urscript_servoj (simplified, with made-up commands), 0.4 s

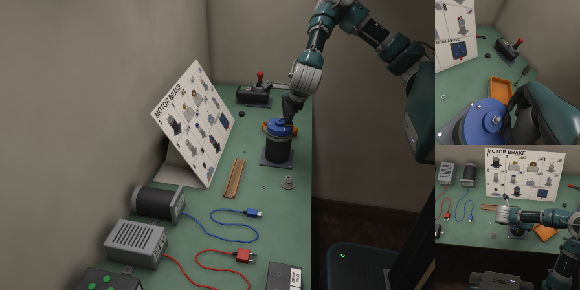R joints 123 20 -118 114 100 -100 160, 446 -73 140, 1 0 -100, 24 -97 0, 0, tips 17 35 106, 18 57 108, 6 43 69, -10 41 61, -22 40 55. Torso joints 615. Base. Camera 422 813 682, 23 -77 -59, -96 -26 -4
servoj([2.1391, 0.3408, -2.0569, 1.9900, 1.7467, -1.7396, 2.7872])
rq_move(255)
set_thumb([0.017, 0.035, 0.106])
set_index([0.018, 0.057, 0.108])
set_middle([0.006, 0.043, 0.069])
set_ring([-0.010, 0.041, 0.061])
set_little([-0.022, 0.040, 0.055])
set_torso([0.615])
set_base([0.000, 0.000, 0.0000])

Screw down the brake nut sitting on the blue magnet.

servoj([2.1909, 0.5889, -2.0738, 2.2870, 1.2857, -1.4274, 2.0798])
rq_move(248)
set_thumb([0.017, 0.034, 0.107])
set_index([0.018, 0.059, 0.108])
set_middle([0.007, 0.043, 0.071])
set_ring([-0.010, 0.041, 0.063])
set_little([-0.021, 0.040, 0.056])
set_base([0.000, 0.000, -0.0004])
